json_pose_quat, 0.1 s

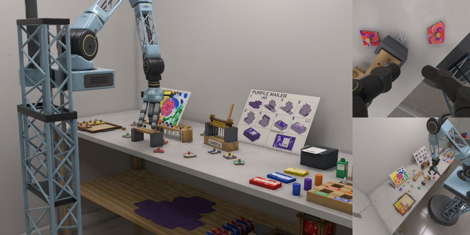R 440 -34 137, 1 1 -100, -79 -62 -1, 32, tips 0 -29 175, 30 114 166, 0 26 178, -30 124 157. Camera -823 -1824 583, 61 77 -19, 79 -62 0
{"arm": {"position": [0.440, -0.034, 0.137], "rotation": [0.007, -0.899, 0.437, 0.000], "gripper": 0.032, "thumb": [0.000, -0.029, 0.175], "index": [0.030, 0.114, 0.166], "middle": [0.000, 0.026, 0.178], "ring": [-0.030, 0.124, 0.157]}}

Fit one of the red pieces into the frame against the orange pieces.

{"arm": {"position": [0.425, -0.076, 0.098], "rotation": [0.002, -0.865, 0.502, -0.003], "index": [0.030, 0.120, 0.161]}}
